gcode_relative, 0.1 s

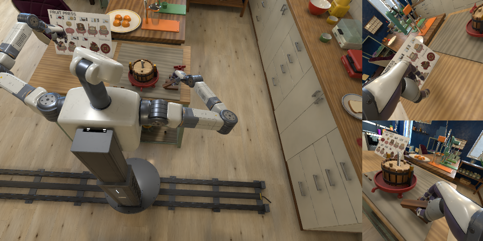R 496 -279 971, 8 46 -88, 93 28 23, 9, tips 15 30 124, 16 63 125, 7 44 66, -10 41 59, -21 40 54. L 620 401 1122, 0 0 -100, -87 50 0, 16, tips 15 -25 124, 15 -69 126, 6 -44 74, -10 -40 66, -21 -39 59. Base. Camera -428 -269 2023, 51 -6 -86, 2 -100 8

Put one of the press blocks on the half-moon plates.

T1 G91 G1 X11.0 Y10.4 Z19.8 A0.1 B0.3 C6.4 S0.0
T1 M100 (index) -0.7 1.4 0.6
T1 M100 (middle) 0.0 -0.2 -0.9
T2 G91 G1 X0.0 Y0.0 Z0.0 A0.0 B0.0 C0.0 S15.5
